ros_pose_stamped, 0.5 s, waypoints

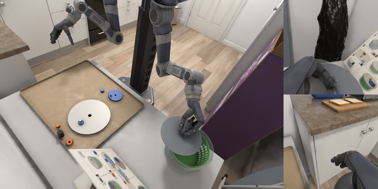R 448 -198 159, 33 38 -86, 67 -74 -7, 96, tips 15 -12 123, 21 106 124, 4 106 125, -13 107 122, -28 104 102. L 397 652 175, 76 -2 -64, -3 -100 0, 2, tips 15 -35 124, 16 -60 125, 7 -45 63, -10 -42 56, -22 -42 51. Base. Camera 786 674 726, -55 -37 -75, -68 72 14
right_pose: {position: {x: 0.4485, y: -0.1977, z: 0.1591}, orientation: {x: -0.902, y: -0.341, z: -0.232, w: 0.125}}
right_gripper: {position: 0.0960}
right_thumb: {thumb_x: 0.0150, thumb_y: -0.0120, thumb_z: 0.1231}
right_index: {index_x: 0.0211, index_y: 0.1057, index_z: 0.1242}
right_middle: {middle_x: 0.0040, middle_y: 0.1063, middle_z: 0.1253}
right_ring: {ring_x: -0.0125, ring_y: 0.1067, ring_z: 0.1216}
right_little: {little_x: -0.0281, little_y: 0.1044, little_z: 0.1022}
left_pose: {position: {x: 0.3970, y: 0.6516, z: 0.1747}, orientation: {x: 0.907, y: -0.013, z: 0.421, w: 0.006}}
left_gripper: {position: 0.0022}
left_thumb: {thumb_x: 0.0152, thumb_y: -0.0350, thumb_z: 0.1241}
left_index: {index_x: 0.0156, index_y: -0.0595, index_z: 0.1251}
left_middle: {middle_x: 0.0069, middle_y: -0.0450, middle_z: 0.0631}
left_ring: {ring_x: -0.0097, ring_y: -0.0422, ring_z: 0.0562}
left_little: {little_x: -0.0219, little_y: -0.0419, little_z: 0.0505}
base: {forward: 0.0000, left: 0.0000, turn_left: 0.000}

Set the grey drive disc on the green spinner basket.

right_pose: {position: {x: 0.4483, y: -0.1979, z: 0.1591}, orientation: {x: -0.902, y: -0.341, z: -0.232, w: 0.126}}
left_pose: {position: {x: 0.3766, y: 0.7058, z: 0.1601}, orientation: {x: 0.907, y: 0.003, z: 0.420, w: -0.001}}
left_gripper: {position: 0.0000}
left_thumb: {thumb_x: 0.0164, thumb_y: -0.0496, thumb_z: 0.1191}
left_index: {index_x: 0.0178, index_y: -0.0453, index_z: 0.1201}
left_ring: {ring_x: -0.0106, ring_y: -0.0420, ring_z: 0.0567}
left_little: {little_x: -0.0216, little_y: -0.0419, little_z: 0.0504}
